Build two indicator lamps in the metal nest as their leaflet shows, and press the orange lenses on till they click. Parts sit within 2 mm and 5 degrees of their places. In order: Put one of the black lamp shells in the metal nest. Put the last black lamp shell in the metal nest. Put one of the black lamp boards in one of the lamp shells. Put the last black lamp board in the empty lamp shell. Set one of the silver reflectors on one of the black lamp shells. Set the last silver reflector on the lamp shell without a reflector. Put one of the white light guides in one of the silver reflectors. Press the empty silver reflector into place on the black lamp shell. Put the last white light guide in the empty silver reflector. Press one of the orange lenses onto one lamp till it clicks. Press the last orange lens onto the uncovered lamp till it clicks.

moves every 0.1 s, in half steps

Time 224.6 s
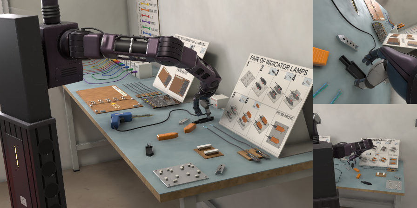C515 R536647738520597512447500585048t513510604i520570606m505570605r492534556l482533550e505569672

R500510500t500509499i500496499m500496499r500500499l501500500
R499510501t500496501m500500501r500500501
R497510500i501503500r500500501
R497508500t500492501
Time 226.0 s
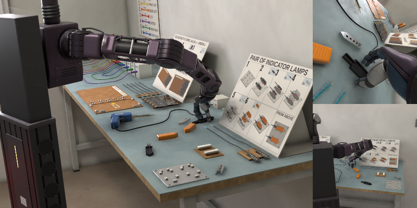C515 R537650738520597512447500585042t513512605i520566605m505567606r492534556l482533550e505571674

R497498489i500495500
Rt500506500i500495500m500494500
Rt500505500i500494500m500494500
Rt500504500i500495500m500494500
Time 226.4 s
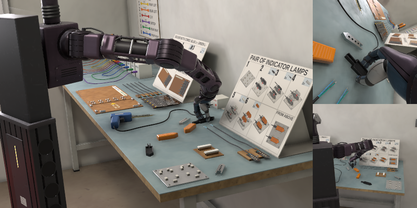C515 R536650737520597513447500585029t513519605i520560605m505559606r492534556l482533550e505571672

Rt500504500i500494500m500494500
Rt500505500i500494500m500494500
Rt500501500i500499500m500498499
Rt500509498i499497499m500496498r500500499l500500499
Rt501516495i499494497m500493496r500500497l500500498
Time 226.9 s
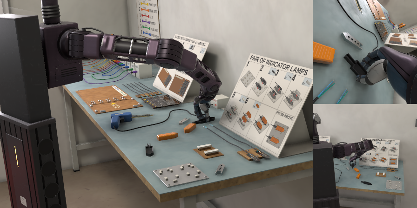C515 R536650737520597513447500585023t513520605i520556606m505555606r492534555l482533550e505571672

R497496500t502520494i499491497m500491496
R497488500t502518494l500500498
R497472497t501518495i499491498m499490497r500500498l501500498
R497452492r500500498
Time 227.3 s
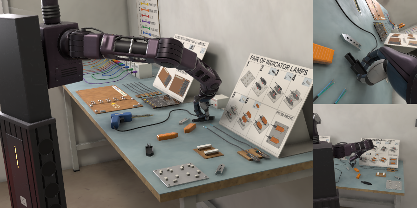C515 R536647736520597513447500585020t513523604i521556605m506554605r492534552l482533547e504569671

R491434471501510501500i498490497r500500498l500500498
R486424447503520503500
R480432415502530504500t503517495r500500498l500500498
R473452390500536506500
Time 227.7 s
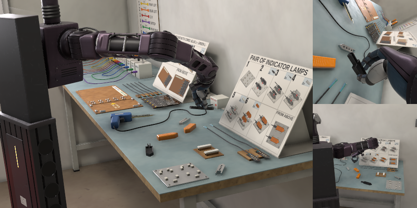C515 R535634728521597512456499590020t512523604i520556605m505554606r492533551l482533545e498562654

R469472379500540506500
R470488374497544506500r500501498l500501499
R470496374496550504500
R470500374497558503500e388526419
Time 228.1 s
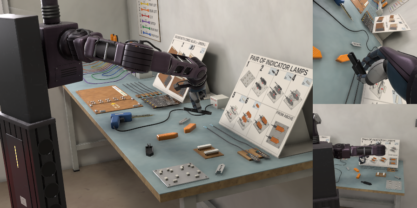C515 R528629697520598503492498600020t512523604i520556605m505554606r492534548l482534544e477566631

R472500376500562503500e380524430
R473498380503562503500e387512447
R472500381503562500500e389506460
R473500380501562499500
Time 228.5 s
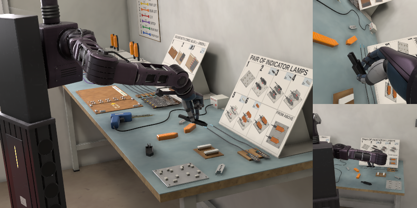C515 R522629669519598496539496592020t512523604i520556605m505554606r492534548l482534544e451570618

R473500380500562500500
R473500377496560502500e417486488
R473502377493554502500
R475504378492544500500
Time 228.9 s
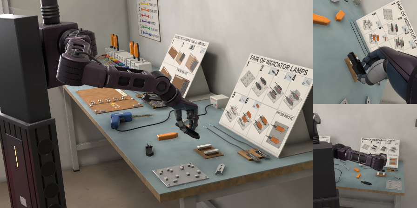C515 R516629642514598487575498566020t512523604i520556605m505554606r492534548l482534544e432567614

R476512382492538500500
R477520394494536500500e466508502
R481532413494532500500e479518503
R487540437496526499500
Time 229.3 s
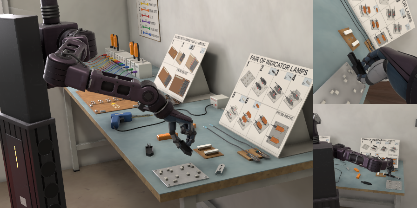C515 R511634618510597480590500543020t512523604i520556605m505554606r492534548l482534544e424568615

R494542465496518499500
R496536486499510499500
R499520499499504499500
hold
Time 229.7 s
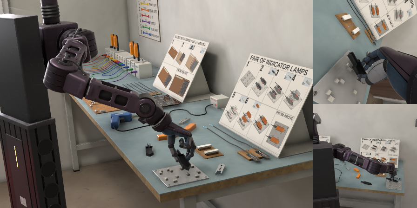C515 R510641612509597478594500535020t512523604i520556605m505554606r492534548l482534544e424571615

hold
hold
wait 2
R503500505
hold
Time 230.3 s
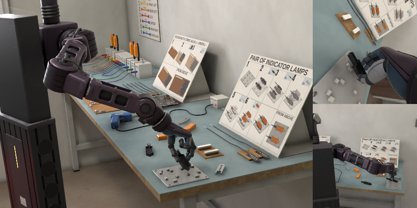C515 R510641612509597477594500535020t512523604i520556605m505554606r492534548l482534544e424571615

hold
R500498503
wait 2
R503502503496500496500
R507504504488500492500t504518494r500501499l500501499
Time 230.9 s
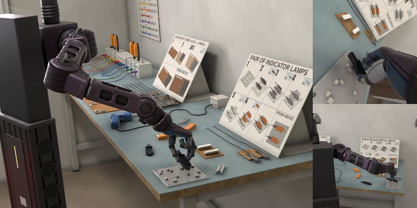C515 R510642612510597476594499535020t512523604i520556605m505554606r492534548l482534544e424572615

R509504505487500491500
R509506502487500491500
R509506502487498491500
R507506504488498492500t502517495i498489497r499501500
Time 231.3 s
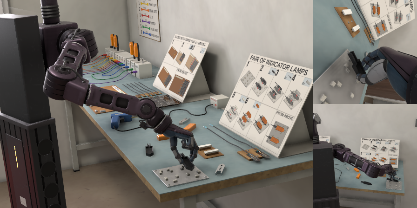C515 R513643612517593467593496536020t514523604i520557605m505553606r492535547l482535543e422578616

R507506504488500492500
R509506502488500492500
R506508503490498493500e492536512
R503510503e495526509
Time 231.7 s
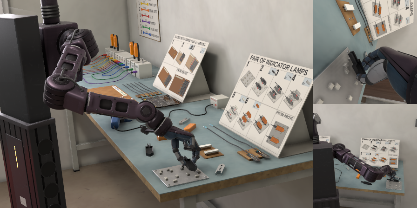C515 R514645612522589460593494537020t514523604i519556605m505553606r491536547l482535543e420586619

R500508503
R500508503t501517495i499489497
R500510503
R500510503
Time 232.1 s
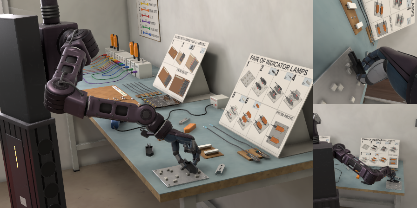C515 R514646612523589459593494537020t514523604i519556605m505553606r491536547l482535543e420588620

R500510503
R500508503
R500498503
hold
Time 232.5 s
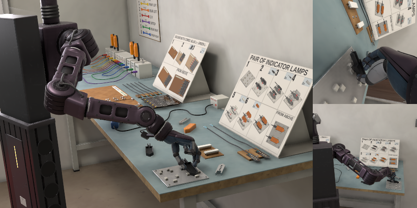C515 R514648612523588459593493537020t513522604i519556605m505553606r491536547l482535543e420589620

R500500503
hold
hold
hold
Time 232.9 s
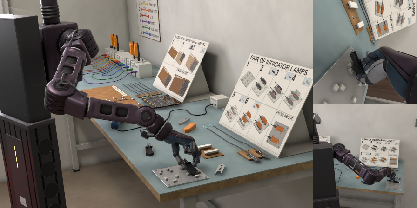C515 R514648612523589459593494537020t513522604i519556605m505553606r491536547l482535543e420589620

R500494503
R500490503
R499488501
R499486501
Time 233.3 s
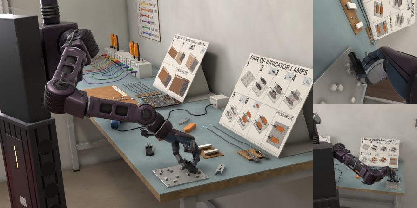C515 R514646612522589459593494537020t513522604i520556605m505553606r491536547l482535543e420588620

R500488503t501517495
R500490503
hold
hold
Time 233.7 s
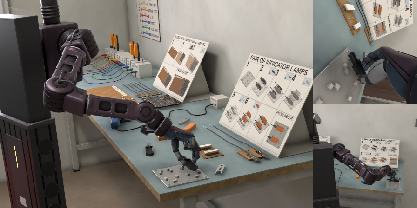C515 R514644612522589459593494537020t512523604i520556605m505553606r491536547l482535543e420587619

hold
R500500503499500499500
R500502503497498497500e501498499
R500506503496498499500e504496498
R500508503e506500500
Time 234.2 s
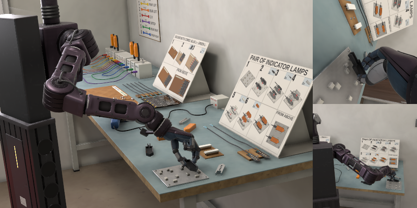C515 R514645612524588458592494538020t512523604i520556605m505553606r491536547l482535543e420587619

R500508503499500499500e501504501
R500510503
R500510503
R500510503
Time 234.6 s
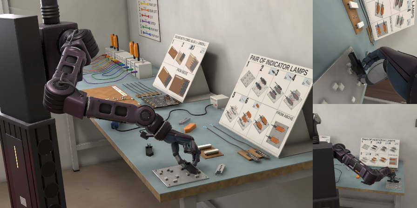C515 R514647612524587457592493538020t512523604i520556605m505553606r491536547l482535543e420588620

R500508503
R500506503
R500506503
R500506500
